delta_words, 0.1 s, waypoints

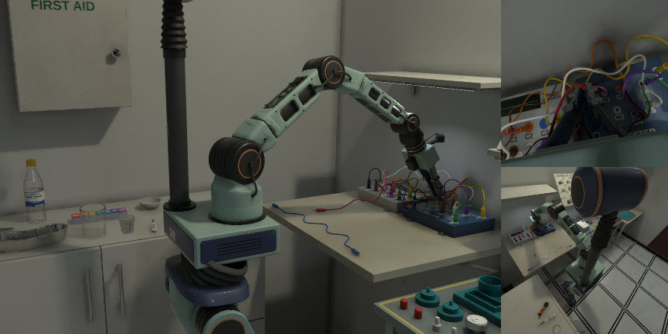R 617 474 1675, 50 84 22, 41 -1 -91, 10. Base. Camera 555, 0 23 97, 100 0 0

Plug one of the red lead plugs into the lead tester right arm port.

R left 2 down 16 near 1 tipaway 0 close 10 B500500500
